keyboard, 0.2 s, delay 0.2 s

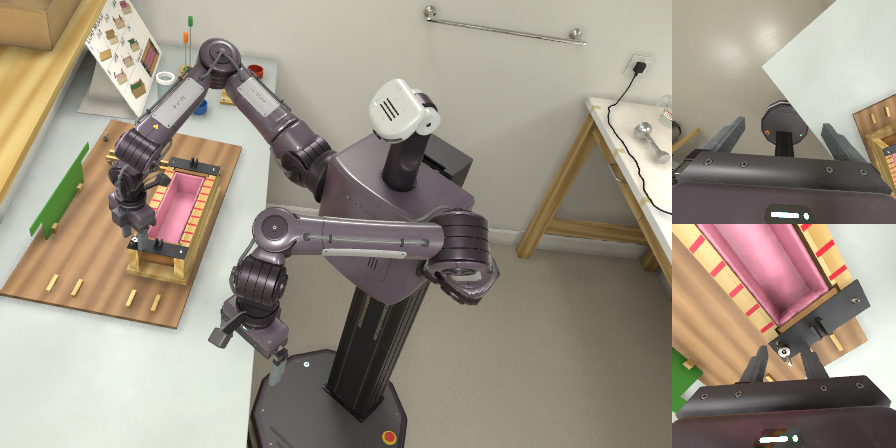R -289 1154 1057, 1 100 1, 78 0 -62, 46. L 14 953 628, 0 100 0, -75 0 66, 110. Base. Camera 1280, 12 69 71, 99 -17 0

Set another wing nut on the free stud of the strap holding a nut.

R> a8 r18 w22 q2
